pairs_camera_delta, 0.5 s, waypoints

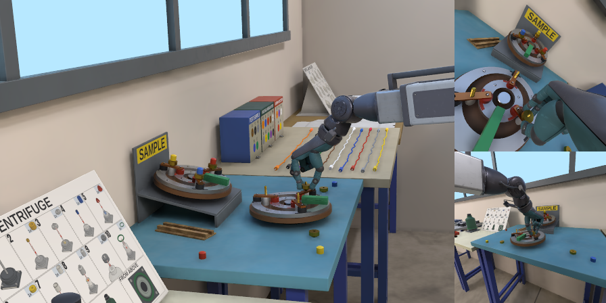R 208 87 1686, 4 98 19, -87 -6 49, 16, tips 14 32 122, 24 63 123, 6 62 123, -8 28 66, -17 30 58. Base. Camera 1369, -4 -98 -21

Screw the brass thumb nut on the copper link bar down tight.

position x=-1 y=+0 z=+0 rotation rx=+3.2 ry=+56.7 rz=+11.6 grip=-15 thumb thumb_x=+3 thumb_y=+16 thumb_z=-6 index index_x=-2 index_y=-9 index_z=-2 middle middle_x=+0 middle_y=-8 middle_z=-3 ring ring_x=+0 ring_y=+0 ring_z=-3 little little_x=+0 little_y=+1 little_z=-1 | base forward=+0 left=+0 turn_left=+0.0
